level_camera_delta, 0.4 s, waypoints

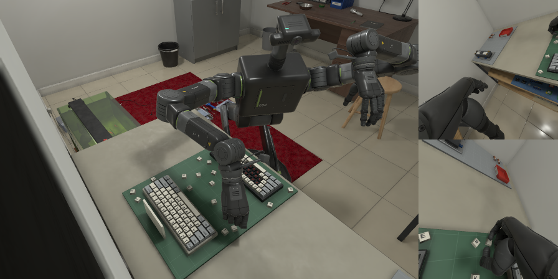R 77 715 459, -1 100 8, 15 8 -98, 8, tips 18 30 106, 18 64 108, 6 43 74, -10 40 66, -22 39 59. L 481 511 724, 0 100 0, -13 0 99, 96, tips 15 12 123, 21 -106 124, 4 -106 125, -13 -107 122, -28 -104 102. Base. Camera 754, -1 65 76, 100 2 0

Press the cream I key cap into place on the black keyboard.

R485505477501482500501t500500500i500500500m500500500r500500500l500500500 L500500500 B500500500
